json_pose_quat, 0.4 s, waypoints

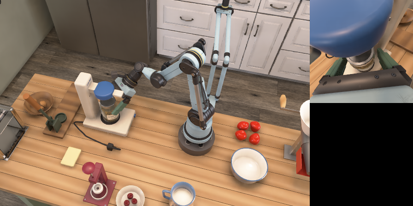R 393 -8 116, 51 60 -62, 76 -65 0, 91. Camera -14 669 1132, 17 -58 -80, -96 -27 -1
{"arm": {"position": [0.393, -0.008, 0.116], "rotation": [0.182, -0.818, -0.375, -0.398], "gripper": 0.091}}

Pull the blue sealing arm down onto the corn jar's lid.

{"arm": {"position": [0.368, -0.026, 0.144], "rotation": [0.182, -0.818, -0.370, -0.402], "gripper": 0.094}}
